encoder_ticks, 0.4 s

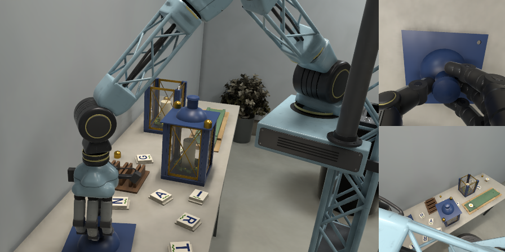R joints -68 49 -9 92 11 40 -67, 406 645 63, 0 0 -100, -50 87 0, 30, tips 0 -22 174, 30 12 175, 0 31 179, -30 13 175. Torso joints 580. Camera -131 1209 651, 44 -81 -38, -87 -50 7
1273,2607,1941,3089,2178,2506,1287,30,0,-22,174,30,12,175,0,31,179,-30,13,175,580

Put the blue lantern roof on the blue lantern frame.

1270,2586,1938,3091,2170,2527,1294,15,0,-15,172,30,15,176,0,16,175,-30,16,176,580
